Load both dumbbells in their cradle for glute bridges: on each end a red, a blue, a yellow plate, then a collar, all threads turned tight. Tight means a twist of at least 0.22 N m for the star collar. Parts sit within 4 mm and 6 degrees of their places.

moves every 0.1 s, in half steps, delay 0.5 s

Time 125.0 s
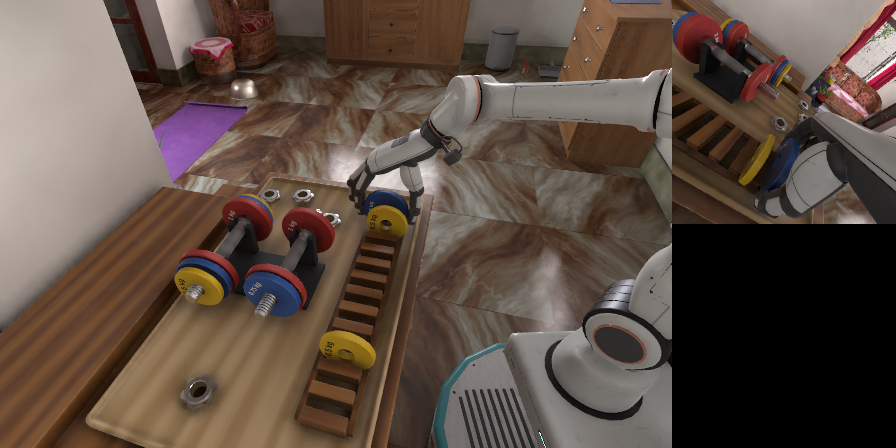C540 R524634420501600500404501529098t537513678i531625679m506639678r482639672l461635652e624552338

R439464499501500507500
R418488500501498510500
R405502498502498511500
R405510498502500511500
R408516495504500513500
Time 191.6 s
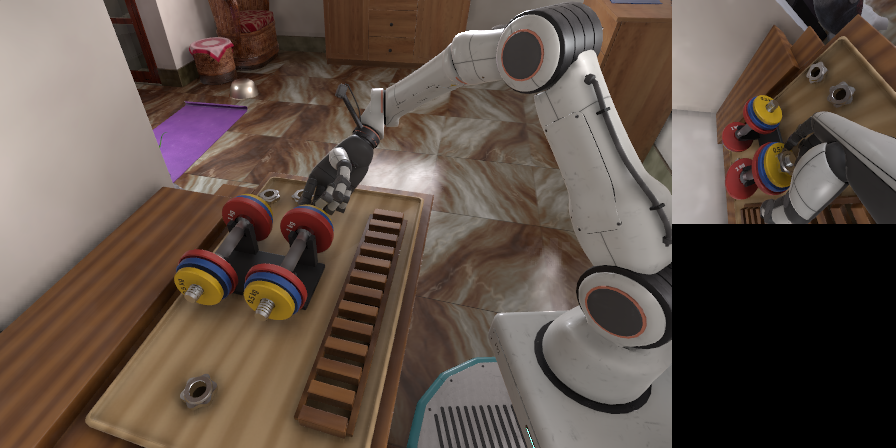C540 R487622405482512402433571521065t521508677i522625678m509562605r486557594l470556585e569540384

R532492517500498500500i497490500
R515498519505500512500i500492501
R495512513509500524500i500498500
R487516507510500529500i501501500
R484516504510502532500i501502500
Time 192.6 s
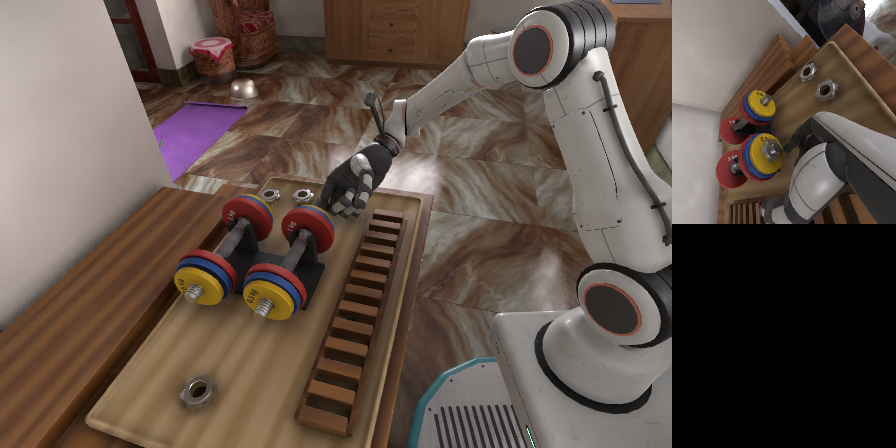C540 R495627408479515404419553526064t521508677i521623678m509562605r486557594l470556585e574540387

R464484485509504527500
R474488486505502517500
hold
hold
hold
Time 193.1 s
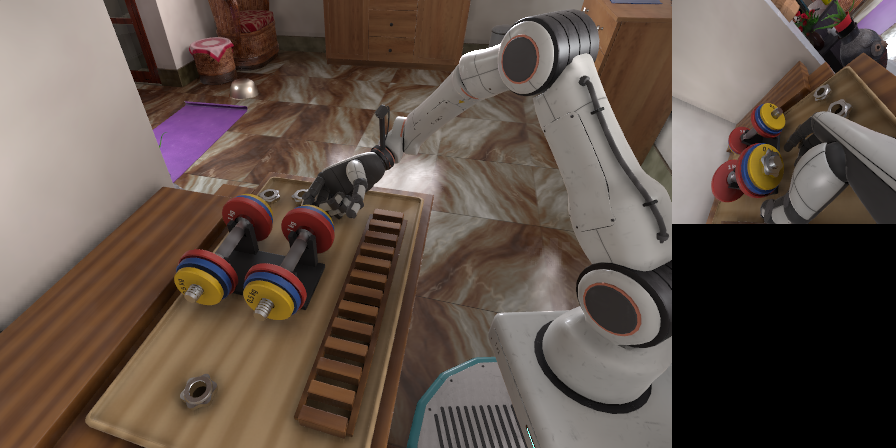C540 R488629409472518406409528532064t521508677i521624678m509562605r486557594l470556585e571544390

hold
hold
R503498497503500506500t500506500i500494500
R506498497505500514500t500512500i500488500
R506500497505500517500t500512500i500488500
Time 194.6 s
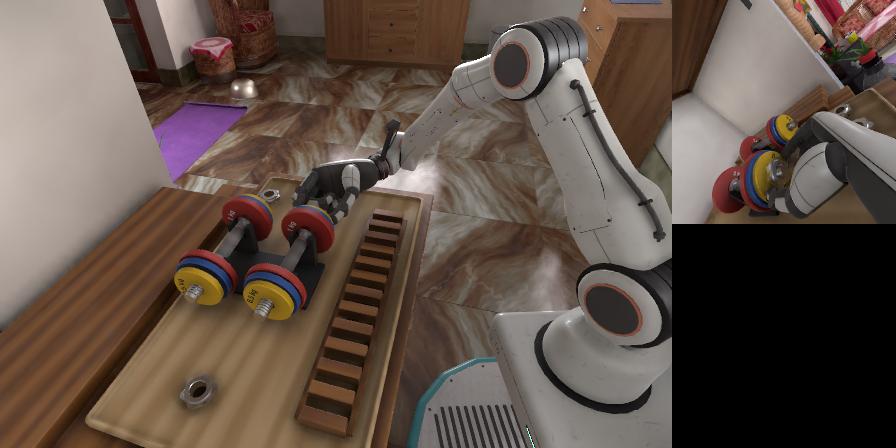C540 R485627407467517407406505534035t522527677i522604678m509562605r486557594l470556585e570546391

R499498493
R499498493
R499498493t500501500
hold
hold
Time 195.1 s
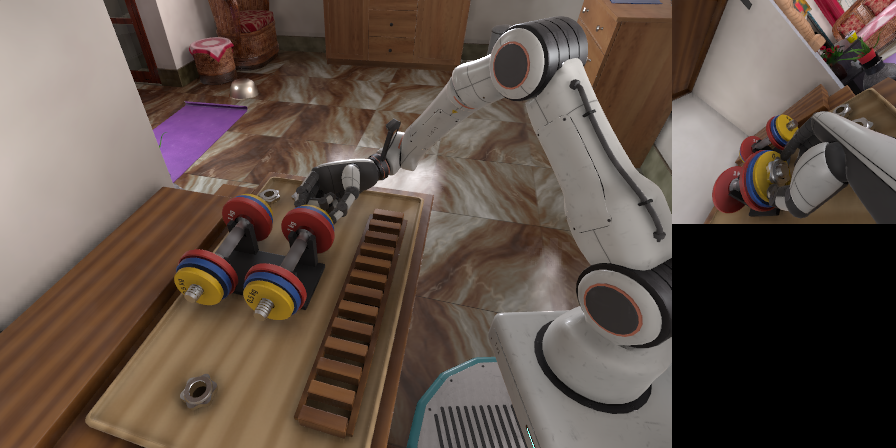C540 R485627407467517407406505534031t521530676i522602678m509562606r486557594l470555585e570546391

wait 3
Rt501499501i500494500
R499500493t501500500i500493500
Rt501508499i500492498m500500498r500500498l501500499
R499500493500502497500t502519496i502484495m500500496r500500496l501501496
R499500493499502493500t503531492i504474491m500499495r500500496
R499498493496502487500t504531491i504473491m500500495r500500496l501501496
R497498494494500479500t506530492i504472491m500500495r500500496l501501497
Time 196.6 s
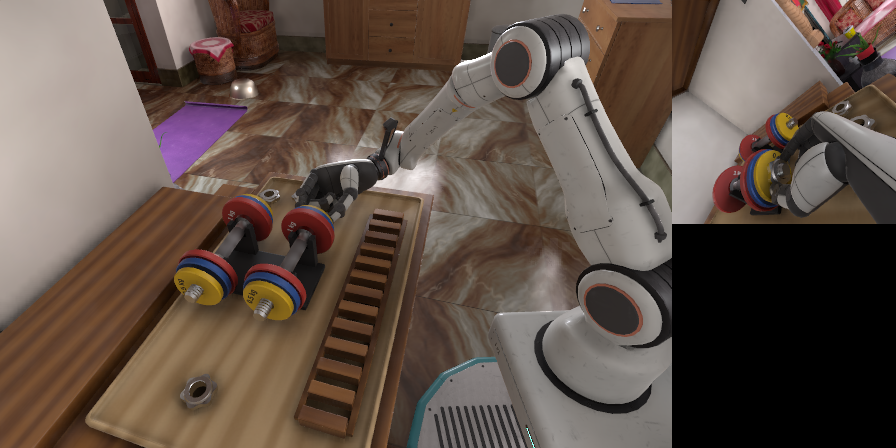C540 R484627406469518407407515533020t517537675i523595677m509562599r486557588l470557579e570544389

R500504494491500464500
R500502494491500464500m500501497r499502498l500501498
R499502493490500466500i504468490m500502498r499502498
R500502494490500466500i504470490
R502504493491500464500
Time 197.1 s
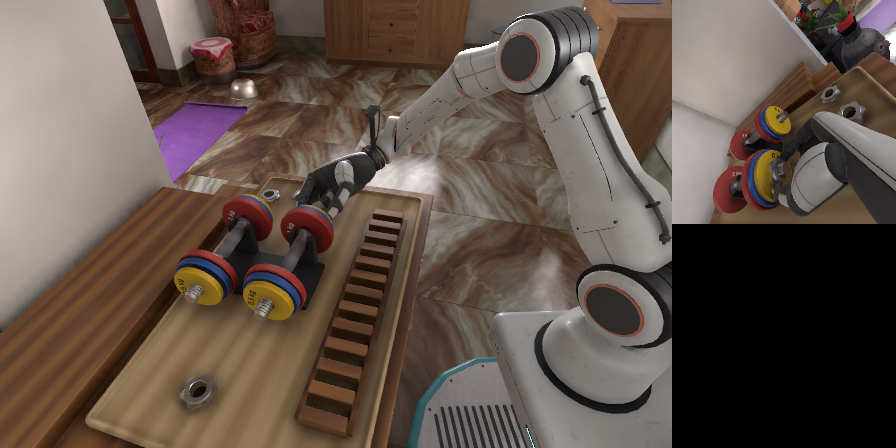C540 R484627406474517405414541531020t518538675i522596677m509561593r486558583l470558575e570541386

R502504493491500464500
R500504494490500463500
R502504493491498467500t509531491i503469490r500501499
R502502493494498479500
R500502494499500490500
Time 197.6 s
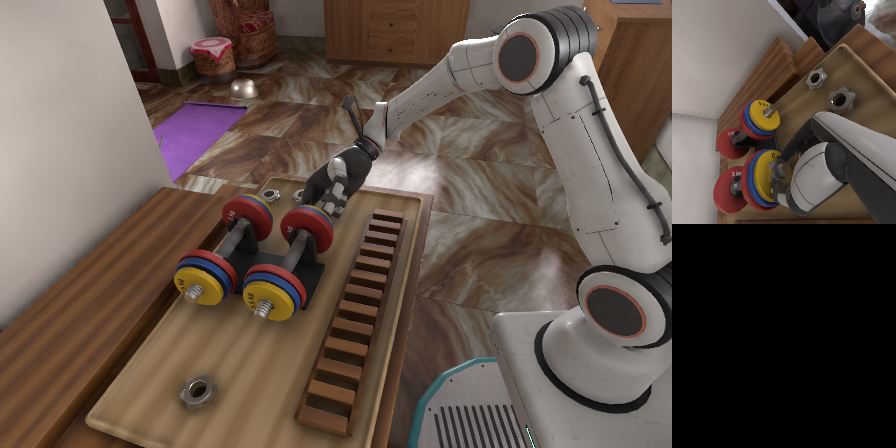C540 R484627406479515403433569525021t518538676i523595677m509563589r486560580l469559573e568541385

hold
R502500493501500499500
hold
R500500494500500497500
R500500494498500489500
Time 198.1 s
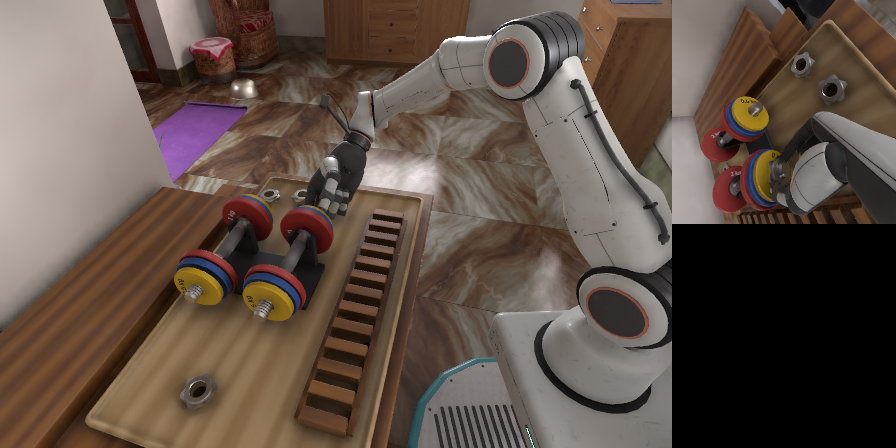C540 R484628406482512402449584520021t522537676i521595677m509563589r486561579l469559572e565543385

R500502494495500477500
R502502493493500471500
R503502494493500471500
R503502494495500480500
R503502494
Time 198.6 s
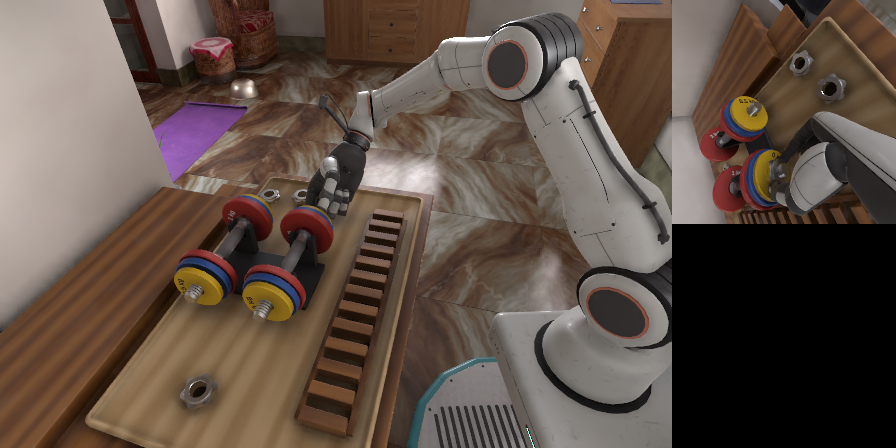C540 R484628406483511402452586519021t522537676i521595677m509563589r486561579l469559572e565544386

hold
hold
hold
Rt503517496i502484496
Rt499500500i501500500
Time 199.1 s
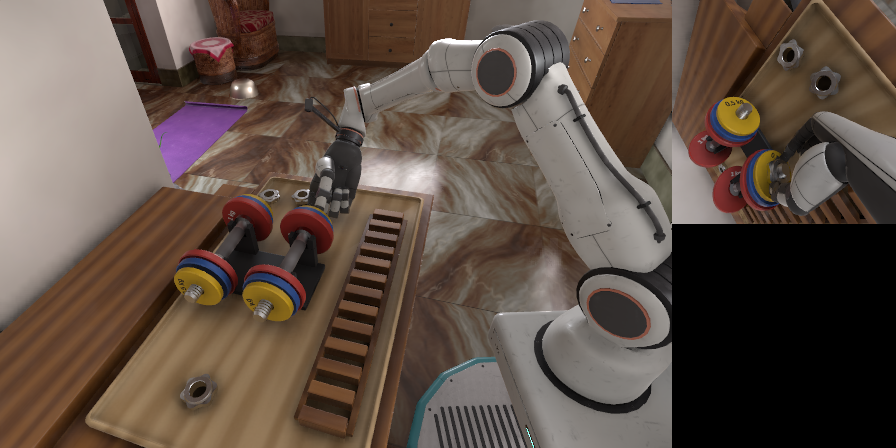C540 R484628406484509402467593514021t520537676i522594677m509563589r486561579l469559572e562546386

R503500497t500499500i500501500
Rt500499500i500502500
R501500499t500499500i499502500
Rt500498500i499503500
Rt501491500i500510500m500499506r500500504l501498503
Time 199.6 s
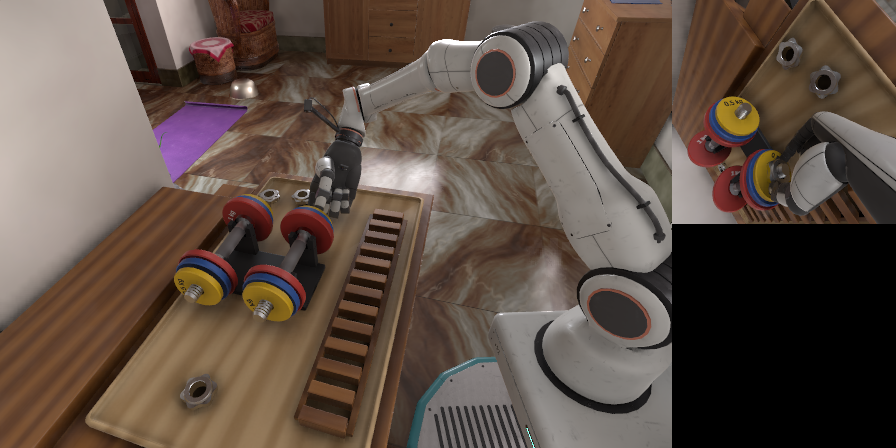C540 R484628406484509402467593514022t521536676i522595678m509563589r486561579l469559572e562546387

Rt501486500i500515500m500498510r500498505l501497505
Rt501486500m500498511r500497510l501497508
Rt501492500i500505500m500500509l500499505
Rt500501500i500499500m500501506r500500505l500500504
Rr500500503l500500502
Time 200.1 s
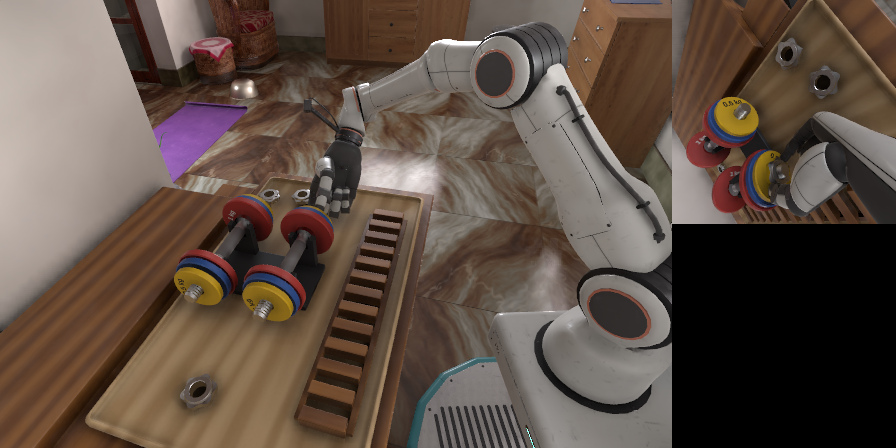C540 R484628406484509402468594514027t520533676i521598678m509563590r486561579l469559573e562546387

Rm500500502r500500503l501500502
Rl501500502
Rr500499502l501500502
R501498499501500501500t500497500i500503500
R501496501503500506500l500499501
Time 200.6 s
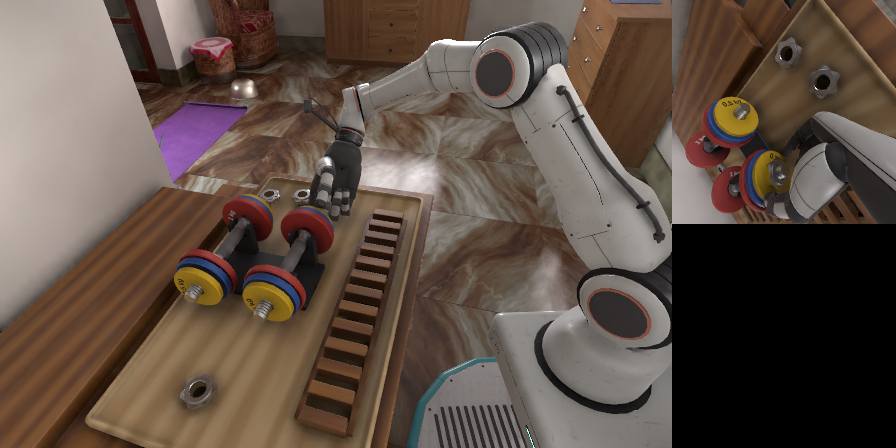C540 R484628406484510402468594514044t521521676i522610678m509562604r486558590l469556581e562546387

R501494504504498513500t500498500
R503494503506500521500
R503496500509500530500
R503496500512500533500
R501496499511502536500
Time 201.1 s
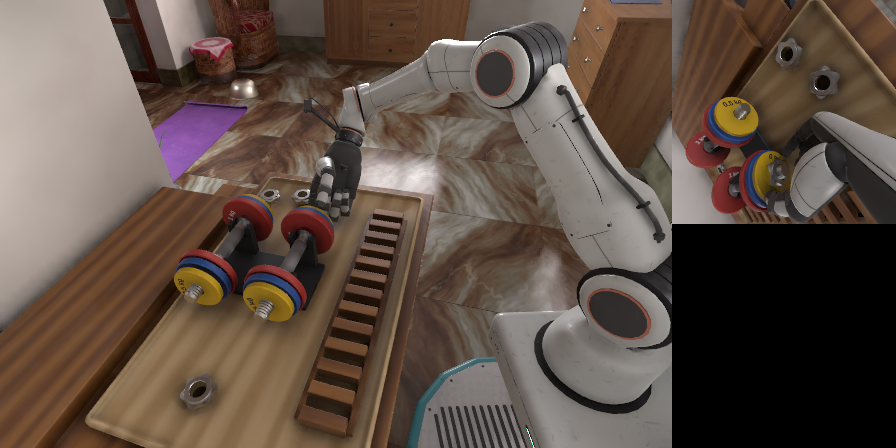C540 R484628406484510402465593515046t521520676i522612678m509562605r486557593l470556584e562546386

R503496497511502536500
R504496499512502533500
R504498499512502533500
R503498497510502534500
R503498497510500534500
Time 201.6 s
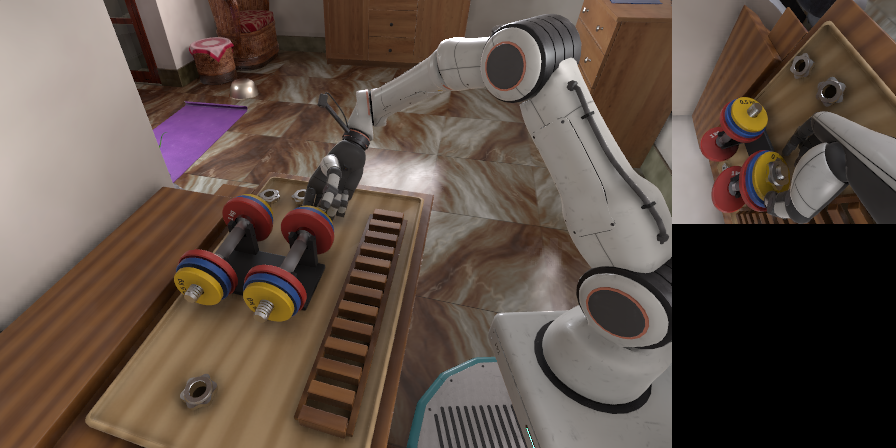C540 R484627407482514403442579522046t521520676i522613678m509562605r486557593l469555584e566543386

R503496497510500534500
R503496497509502533500
R503498497509502533500
R504498499510500534500
R503500500510500534500
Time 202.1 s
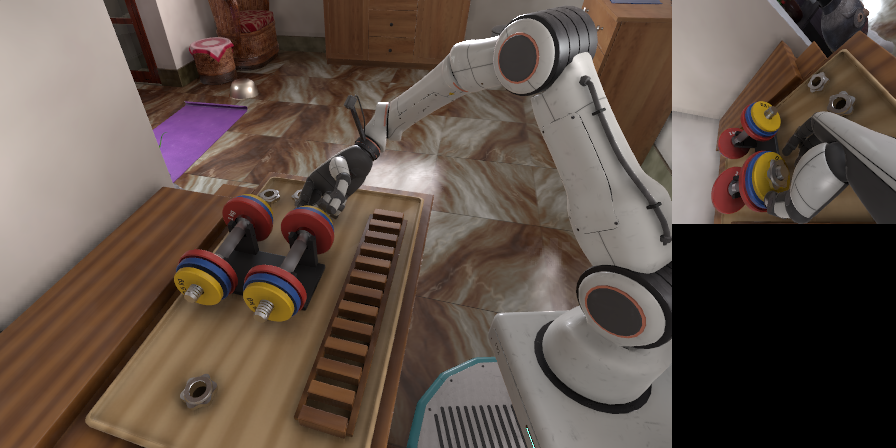C540 R484627407477517404420553529046t521520676i522613678m509562605r486557593l469555584e569541386

R503500497509500533500
R503498497509500530500
R501498499506502519500
hold
R503498497499500501500
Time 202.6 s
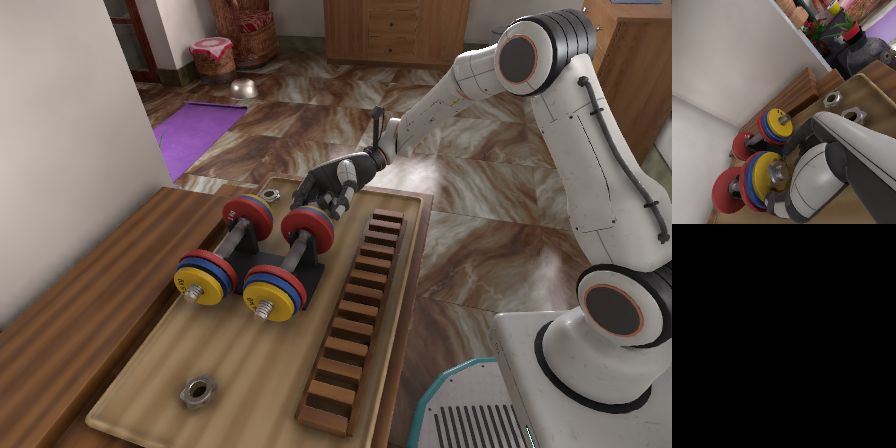C540 R484627407471518406408521533046t521520676i522613678m509562605r486557593l469555584e570543388

hold
hold
hold
hold
R500498497
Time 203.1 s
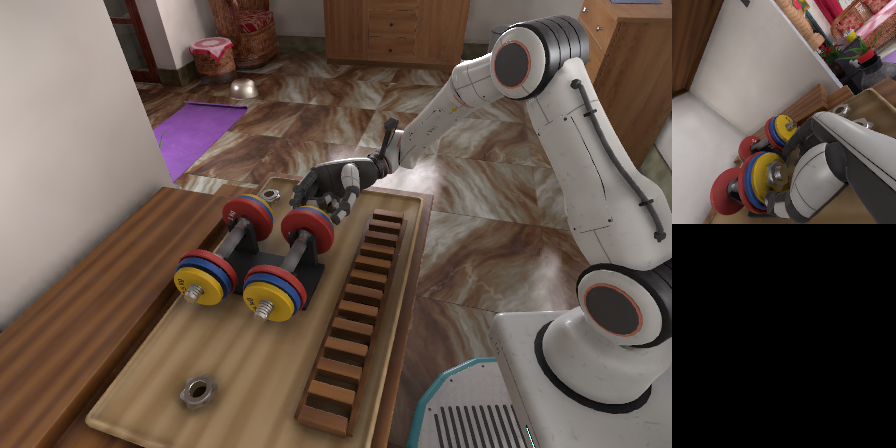C540 R484627407468518407406506534046t521520676i522613678m509562605r486557593l469555584e570545390

hold
R502498496
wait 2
Rt500502500
Rt500507500i500494500
Ri500490500
Ri500495500
Rt500504500i500496500
Rt500503500i500497500
Rt500499500i500499500
Rt501508499i501491499m500500498r500501498l501501499
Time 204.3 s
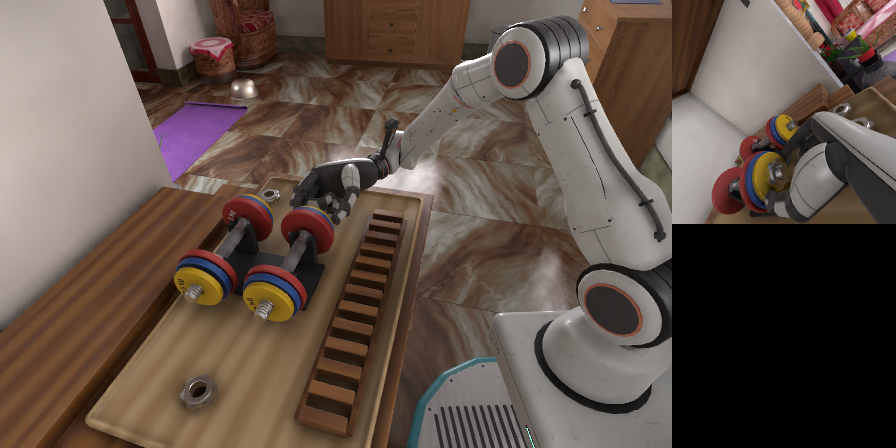C540 R484627407468518407406506534038t521525676i522608678m509562605r486557593l469555584e570545390

Rt500502500i499499500m500500501r500501500l501500500
Rt500507499i500494499m500500499r500500499l501500499
Rt500499501i499503501m500500501r500500501l500500501
Rl500500501
R501500499
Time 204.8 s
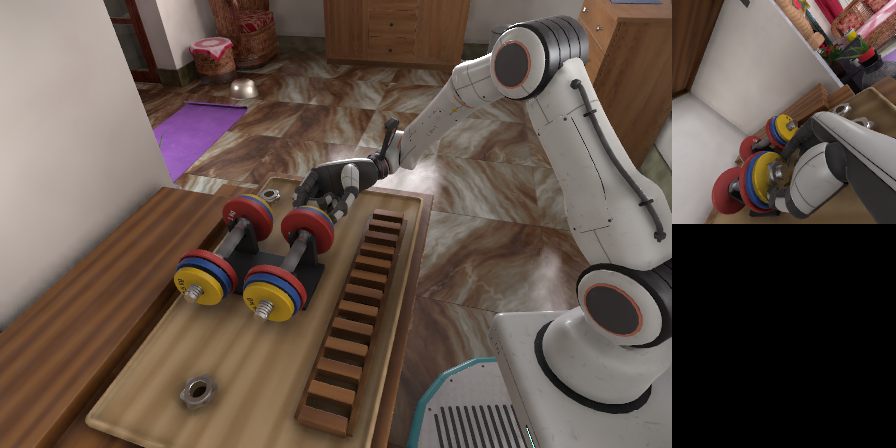C540 R484627407468518407406506534034t521528676i522604678m509562605r486557593l469555584e570545390

Ri500501500
hold
R500498497
R499498496
R499498493
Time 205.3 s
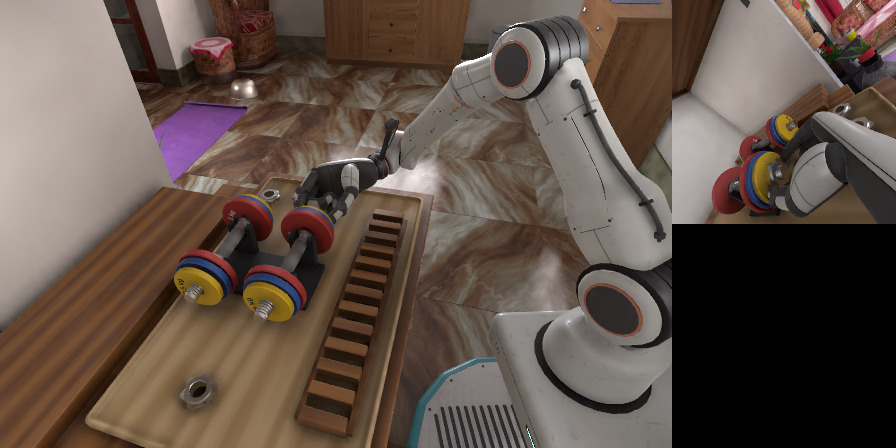C540 R485627407468518407406506534031t521530677i521602678m509561605r486557594l470556585e570545390

R499498493
R499498493
hold
Rt501501499
hold
Rt501502499i500499500
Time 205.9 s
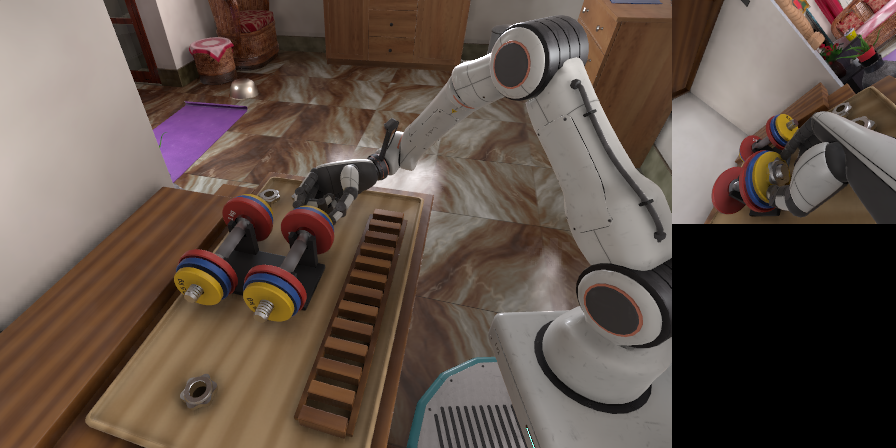C540 R484627406468518407406506534031t521530677i522603678m509562605r486557594l470556585e570545390

Rt501500500i500493500
Ri500497500
R499498496t502509499i501492498m500500499r500500499l500500499
R500498494500500497500t502521496i502483495m500500496r500500496l501500496
R500498494499500493500t504533492i504472491m500500495
R499498496496500490500t504531492i503473492m500500495r500500496l501501496
R500500497495500483500t506530492i504471491m500500495r500500496l501501496
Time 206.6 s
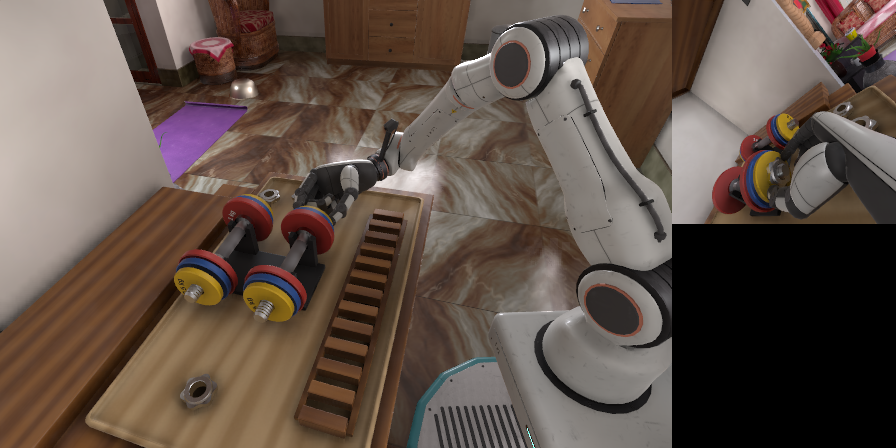C540 R484627406468518407406506534030t520529676i522599678m509562605r486557594l470556585e570545390

R500500497494500476500m500500496r500500496
R500500497493500471500t506530492i503470491m500500496r500501496l500501497
R499500496491500470500i503470490m500500496r499501496l500501497
R499502496491500467500
R502504496491500467500t509531491i504471490m500500496r499501496l500501497
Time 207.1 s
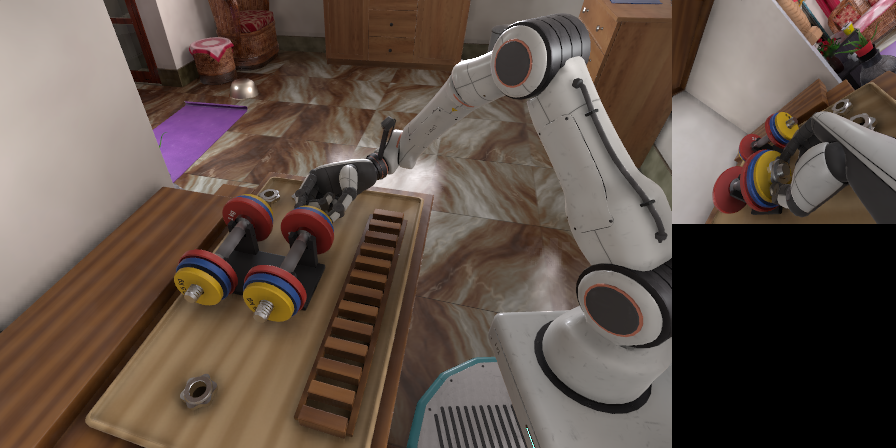C540 R484627405469518406407514533021t519536675i523594677m509562599r486557588l470556579e570544389

R502502496491500467500
R500500494493498469500m500501497l500501498
R500502494491498467500m500502498r500502498
R502504496491500467500
R502502496491500467500
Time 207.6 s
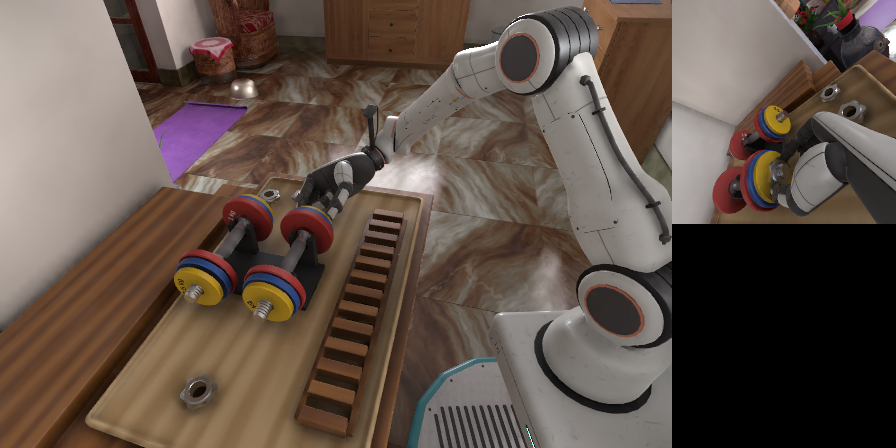C540 R484627406474517405416545531020t518536676i523594677m509562592r486558582l469558574e570541386

R500502494491498467500
R500502494491498467500
R500502494491500467500
R502502496494500476500
Rt511531491i503472491r500502499
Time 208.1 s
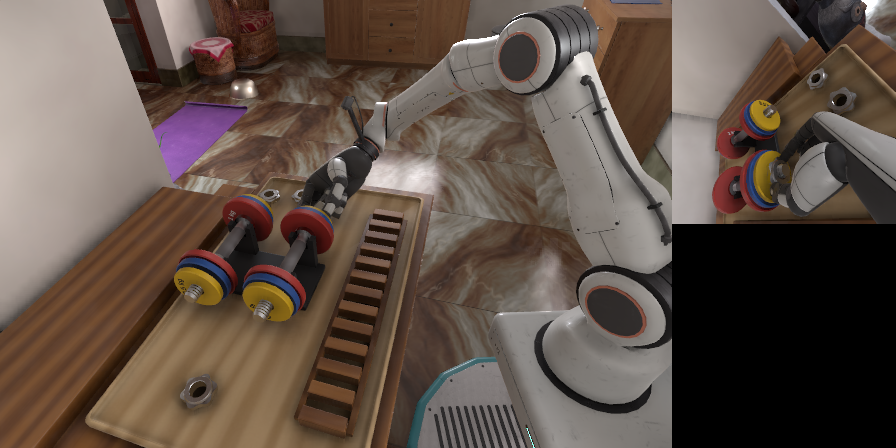C540 R484627406478515404430566526021t519536676i523594677m509564589r486560580l469559573e568541384

R503502494
hold
R503502494499500496500t512529492i503473492
Rt506514497i501487497
Rt499500500i499500500
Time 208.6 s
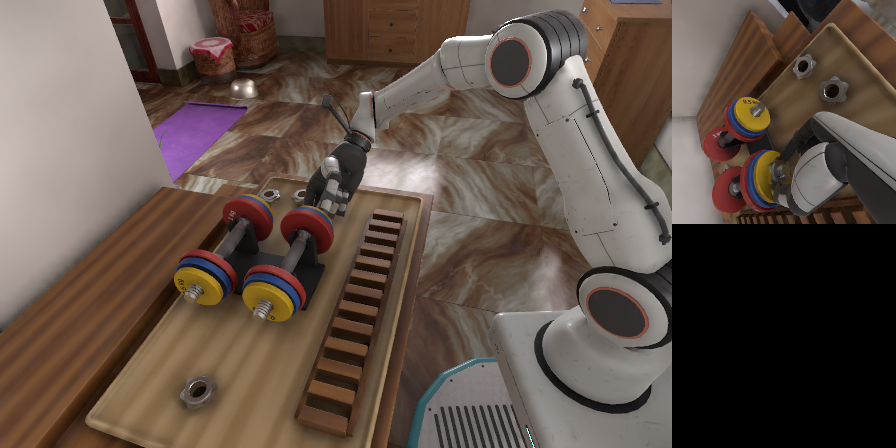C540 R484627406482514403446581522021t516536676i523594677m509564589r486560580l469559573e566542385

R502502496t500499500i500501500
R503500497t500499500i500502500
Rt501499500i500502500
Rt501497500i500503500
Rt503489500i498512500m500499506r500499502l501498505
Rt506482500i498521500m500499508r500497509l500498504
Ri497522500m500500508r500498506l501496505
Rt503494500i499508500m500500508r500497509l501499506
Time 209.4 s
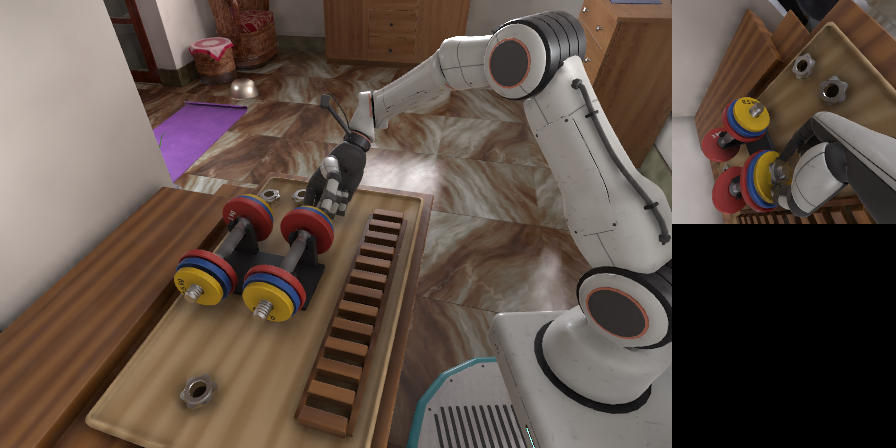C540 R484627406482513403447582521025t516534676i524596677m509564589r486561579l469559573e566543385

Rt500501501i500498501m500499507r500498507
Rm500499506l501500505
Rt500504500i500499500m500499504r500500503l500500503
R504498510t500504500i500496500
R507494529t501508499i501492499m500500499r500500499
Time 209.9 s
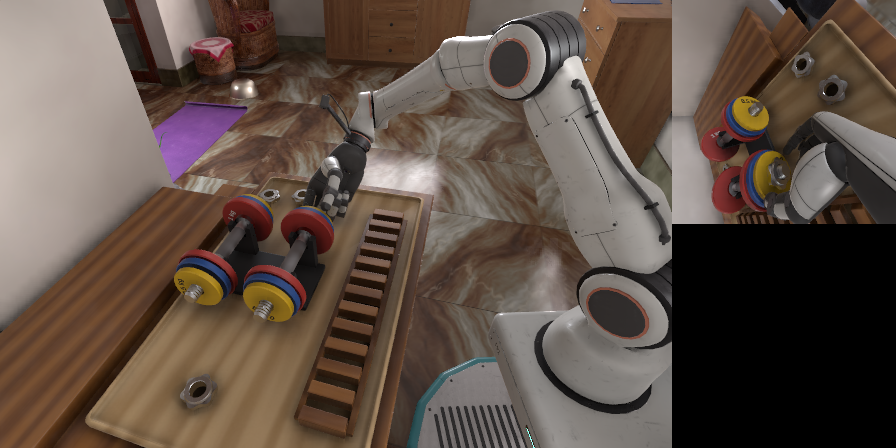C540 R484628406482513403447582521052t522517676i521617678m509563600r486558589l470555580e566543385

R507484537504500499500t500501500i500498500m499500500r500500501
R504472534513500493500t500507499i500493499m500500499r500500499l501500500
R499462514519500488500t500498500i500502500m500500501r500500501l501500501
R495452494526500484500i500501500
R491452487532500481500t500496501
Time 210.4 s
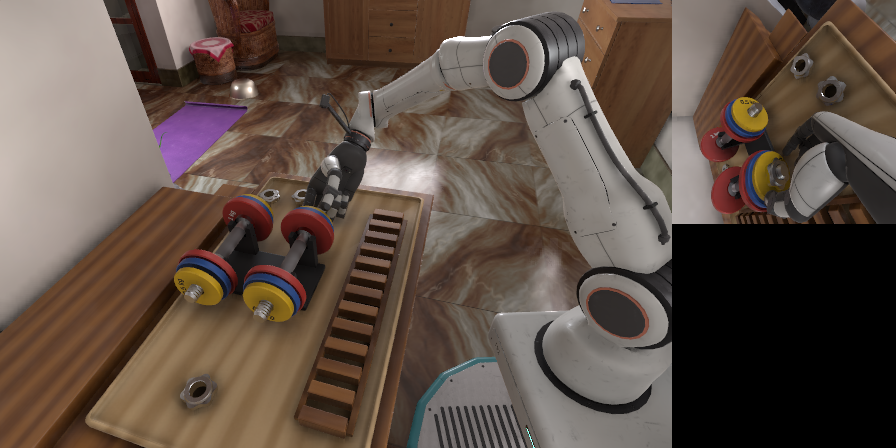C540 R484627409482513403447582521042t521523676i521610678m509561605r486557593l469556584e566544386

R489456491535500481500
R487466498533500480500
R486474505532500481500
R483480514532500481500
R484484521533500480500
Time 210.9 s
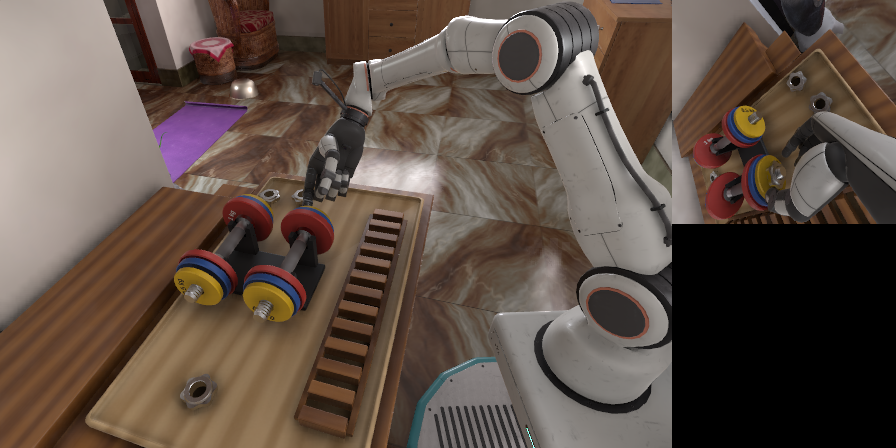C540 R484618413485537408459582540042t521523676i522610678m509562605r486557594l470556585e568537379

R484490523533500480500
R483494526532500481500
R482496530532500481500
R480498532532500481500
R480502532532500481500
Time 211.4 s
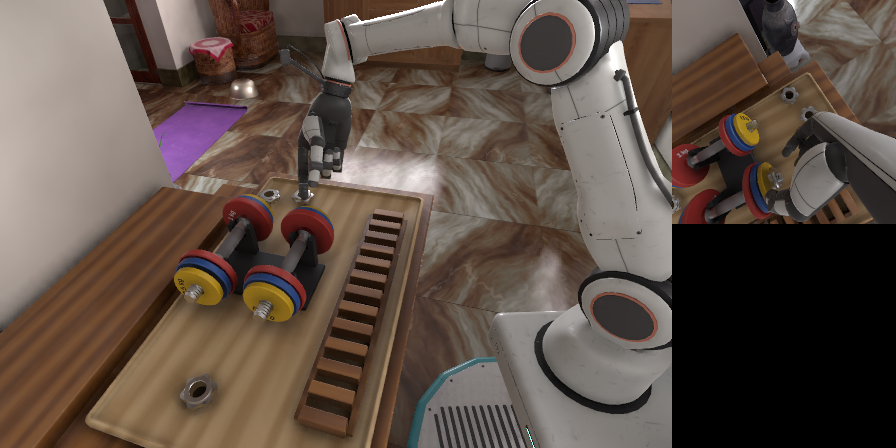C540 R480614417493563423472573562042t521523677i522610678m509562605r486557594l470556585e566532369

R482504533533500480500
R482506533533500480500
R483508532532500481500
R483512529532502481500
R483516526532502481500
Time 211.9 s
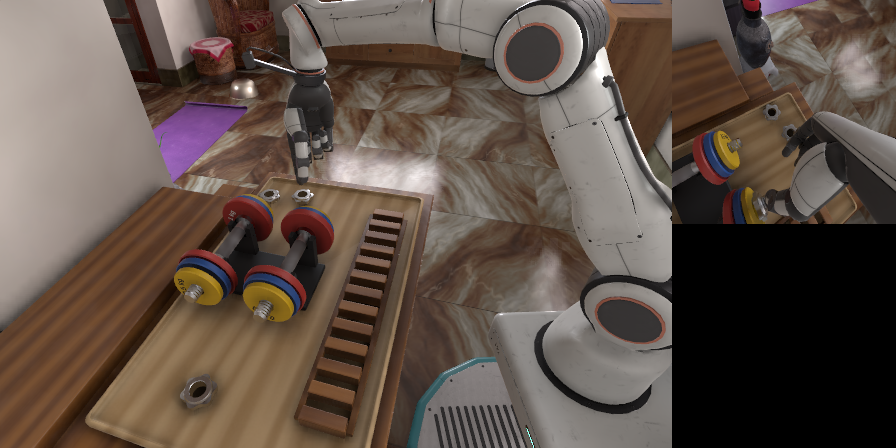C540 R475614427506583445485555582042t521523677i522610678m509562605r486557594l470556585e559534367

R485520522533500480500
R488524519533500480500
R490532515533500480500
R491540511533500480500
R494540505528500483500
